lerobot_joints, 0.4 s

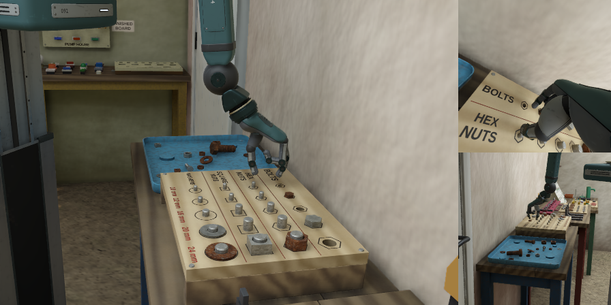R joints -12 70 104 -31 -2, 565 125 115, 0 -2 -100, 97 24 0, 24, tips 15 20 124, 15 74 125, 6 43 74. Torso joints 906. Base. Camera 817 -826 486, -32 89 -32, 93 36 5
{"j1.pos": -12.4, "j2.pos": 69.7, "j3.pos": 104.1, "j4.pos": -30.8, "j5.pos": -2.2, "grip.pos": 25, "thumb_x.pos": 15.1, "thumb_y.pos": 19.7, "thumb_z.pos": 124.1, "index_x.pos": 15.5, "index_y.pos": 73.7, "index_z.pos": 125.1, "middle_x.pos": 6.3, "middle_y.pos": 43.1, "middle_z.pos": 73.9, "t1.pos": 905.9, "forward.pos": 0.0, "left.pos": 0.0, "turn_left.pos": 0.0}

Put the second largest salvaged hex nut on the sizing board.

{"j1.pos": -20.6, "j2.pos": 68.0, "j3.pos": 116.9, "j4.pos": -41.8, "j5.pos": -1.0, "grip.pos": 25, "thumb_x.pos": 15.2, "thumb_y.pos": 19.4, "thumb_z.pos": 124.1, "index_x.pos": 15.5, "index_y.pos": 73.8, "index_z.pos": 125.1, "middle_x.pos": 6.3, "middle_y.pos": 43.2, "middle_z.pos": 73.7, "t1.pos": 905.9, "forward.pos": 0.2, "left.pos": 0.0, "turn_left.pos": 0.0}
